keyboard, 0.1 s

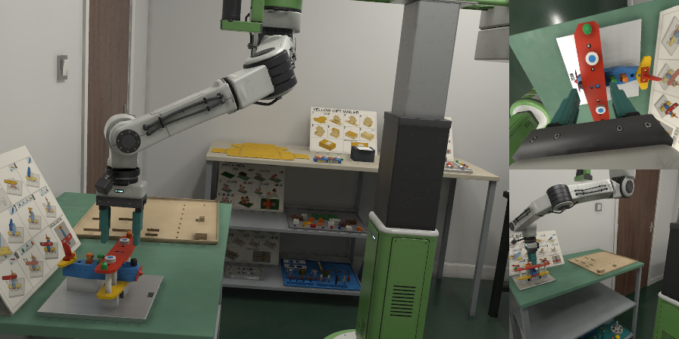R -256 389 1113, 0 100 0, -100 0 0, 56. Base. Camera 528, 1 20 98, 100 -7 0

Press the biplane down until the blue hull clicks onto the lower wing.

> d1 f7 e1
